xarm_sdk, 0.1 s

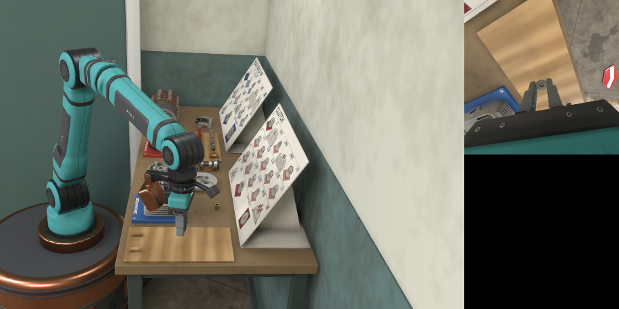R 414 -675 48, 0 0 -100, -34 -94 0, 20. Camera 265 -1710 776, 23 87 -44, 97 -22 7
arm.set_servo_cartesian([413.7, -675.5, 48.4, 179.9, -0.2, -19.9])
arm.set_gripper_position(154)

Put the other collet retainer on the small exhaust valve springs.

arm.set_servo_cartesian([411.9, -656.6, 124.1, 179.9, -0.1, -20.7])
arm.set_gripper_position(1)
